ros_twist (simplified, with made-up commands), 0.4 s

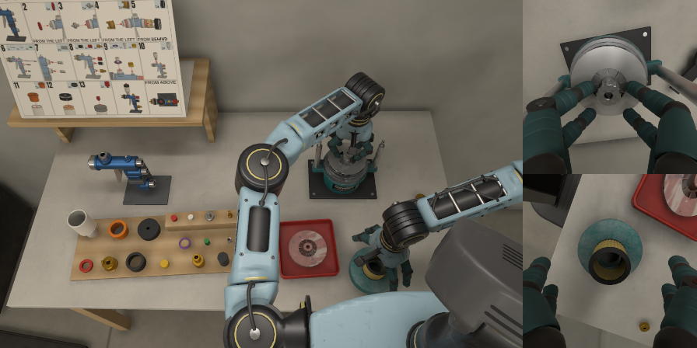R 280 -34 105, 0 0 -100, 87 50 0, 112, tips 18 -73 127, 19 72 128, -19 72 128, -19 -72 128. L 563 22 145, 0 0 -100, 18 98 0, 34, tips 19 25 131, 19 -25 131, -19 -25 131, -19 24 131. Base. Camera -10 200 1032, 49 5 -87, 2 -100 -4

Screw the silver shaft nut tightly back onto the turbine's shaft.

right_twist: {linear: {x: 0.000, y: 0.000, z: 0.000}, angular: {x: 0.00, y: 0.00, z: 0.00}}
right_gripper: {position: 0.112}
right_thumb: {thumb_x: 0.000, thumb_y: 0.000, thumb_z: 0.000}
right_index: {index_x: 0.000, index_y: 0.000, index_z: 0.000}
right_middle: {middle_x: 0.000, middle_y: 0.000, middle_z: 0.000}
right_ring: {ring_x: 0.000, ring_y: 0.000, ring_z: 0.000}
left_twist: {linear: {x: 0.008, y: 0.015, z: -0.001}, angular: {x: 0.00, y: 0.00, z: 0.87}}
left_gripper: {position: 0.014}
left_thumb: {thumb_x: 0.000, thumb_y: -0.023, thumb_z: -0.003}
left_index: {index_x: 0.000, index_y: 0.023, index_z: -0.004}
left_middle: {middle_x: 0.000, middle_y: 0.025, middle_z: -0.004}
left_ring: {ring_x: 0.000, ring_y: -0.024, ring_z: -0.004}
cmd_vel: {linear: {x: 0.000, y: 0.000}, angular: {z: 0.000}}
